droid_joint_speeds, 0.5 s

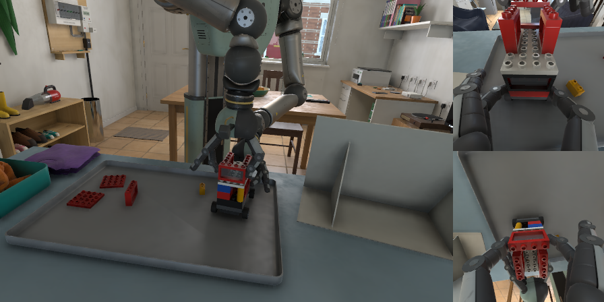R joints 96 47 -116 94 -69 2 -85, 532 -307 136, -2 -1 -100, -74 -68 2, 56, tips 0 -38 144, 23 87 141, 0 36 146, -23 89 140. L joints 16 9 -76 88 19 -27 107, 452 -222 48, 62 -65 -43, -74 -67 -7, 58, tips 0 40 145, 23 -77 145, 0 -36 147, -23 -78 145. Torso joints 786. Base. Camera 984 -638 410, -76 52 -38, 54 84 6

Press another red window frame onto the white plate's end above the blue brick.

[-0.01, 0.00, 0.00, -0.01, 0.01, 0.00, 0.00, 0.50, 0.000, -0.076, 0.020, 0.000, 0.000, 0.000, 0.000, 0.107, 0.043, 0.000, 0.000, 0.000, 0.00, 0.00, 0.00, 0.00, 0.00, 0.00, 0.00, 0.66, 0.000, 0.000, 0.000, 0.000, 0.000, 0.000, 0.000, 0.000, 0.000, 0.000, 0.000, 0.000, 0.000, 0.000, 0.000, 0.000]
